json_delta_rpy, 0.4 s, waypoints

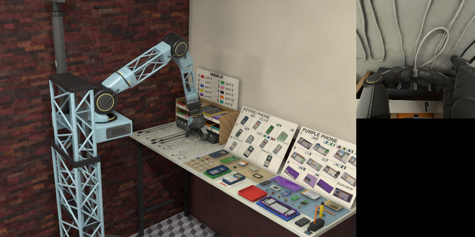R 804 99 27, 32 9 -94, -17 99 4, 8, tips 0 -17 157, 30 95 176, 0 14 160, -30 101 174. Camera -784 -1841 1063, 55 76 -34, 81 -58 1

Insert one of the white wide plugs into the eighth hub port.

{"arm": {"position": {"x": 4.6, "y": 1.6, "z": -2.4}, "grip": 0.00, "thumb": {"thumb_x": 0.0, "thumb_y": 9.6, "thumb_z": -5.5}, "index": {"index_x": 0.0, "index_y": -0.4, "index_z": 0.2}, "middle": {"middle_x": 0.0, "middle_y": -16.2, "middle_z": -9.8}, "ring": {"ring_x": 0.0, "ring_y": -0.3, "ring_z": 0.2}}}
